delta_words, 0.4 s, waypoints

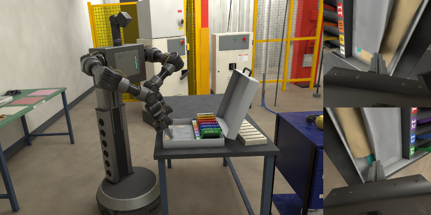R 17 609 1322, 44 90 -2, 89 -45 -4, 2. L 27 611 1530, 45 89 -2, -89 45 4, 2. Base. Camera 662, -2 31 95, 100 6 0

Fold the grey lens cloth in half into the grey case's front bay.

R right 8 up 44 near 1 tipaway 1 tipleft 9 close 2 L right 8 up 37 tipleft 8 close 2 B500500500
